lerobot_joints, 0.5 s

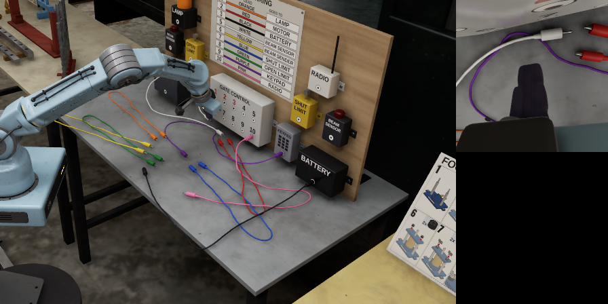R joints -3 56 45 78 -62 48 8, 666 319 77, 30 24 -92, 62 -78 0, 0. Torso joints 462. Base. Camera 623 -1336 1004, 6 84 -55, 100 -4 5
{"j1.pos": -3.1, "j2.pos": 55.9, "j3.pos": 44.6, "j4.pos": 77.9, "j5.pos": -62.3, "j6.pos": 48.0, "j7.pos": 8.4, "grip.pos": 0, "t1.pos": 461.7, "forward.pos": 0.0, "left.pos": 0.0, "turn_left.pos": 0.0}

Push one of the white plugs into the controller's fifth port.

{"j1.pos": -6.5, "j2.pos": 58.3, "j3.pos": 39.4, "j4.pos": 79.7, "j5.pos": -67.1, "j6.pos": 32.5, "j7.pos": 23.1, "grip.pos": 0, "t1.pos": 461.7, "forward.pos": 0.0, "left.pos": 0.1, "turn_left.pos": 0.0}
